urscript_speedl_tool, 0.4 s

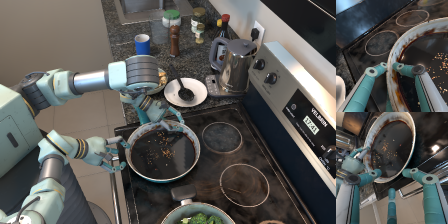R -173 787 566, 64 67 37, -57 74 -36, 55, tips 0 -35 147, 31 18 146, -31 18 147. L 38 832 724, 81 51 -30, -23 -19 -95, 0, tips 0 10 145, 4 -3 147, -6 -4 146. Camera 870, -1 72 70, 100 1 0

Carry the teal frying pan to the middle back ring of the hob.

speedl(in_tool([0.013, 0.001, -0.002, -0.09, -0.08, 0.04]), a=5) # right
rq_move(156) # right
set_thumb([0.000, 0.000, 0.000]) # right
set_index([0.000, 0.000, 0.000]) # right
set_middle([0.000, 0.000, 0.000]) # right
speedl(in_tool([-0.005, -0.001, 0.005, 0.06, 0.02, 0.01]), a=5) # left
rq_move(205) # left
set_thumb([0.000, 0.000, 0.000]) # left
set_index([0.000, 0.000, 0.000]) # left
set_middle([0.000, 0.000, 0.000]) # left
